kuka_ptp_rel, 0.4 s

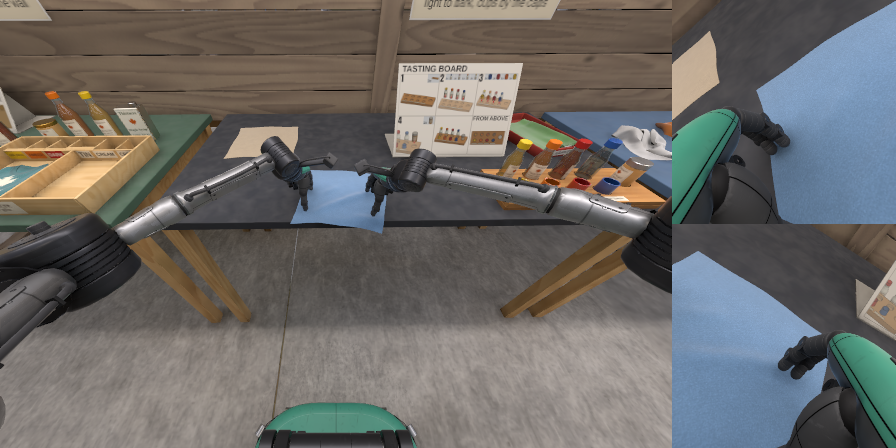R joints 87 40 -92 90 46 -49 70, 640 -103 27, 9 19 -98, 100 0 10, 76, tips 15 2 124, 24 92 125, 6 92 125, -10 40 66, -21 39 60. L joints 75 26 -71 74 41 -63 51, 671 88 15, 1 -6 -100, -100 0 -1, 76, tips 15 -1 124, 24 -92 126, 6 -93 125, -10 -40 66, -22 -39 60. Torso joints 219. Base. Head 0 38. Camera 153 0 448, 68 0 -73, 0 -100 0

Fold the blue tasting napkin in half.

R: GRIP(75.7)
L: PTP_REL {A1 -1.31, A2 2.82, A3 0.15, A4 5.96, A5 -1.18, A6 -1.90, A7 2.51}
L: GRIP(75.8)
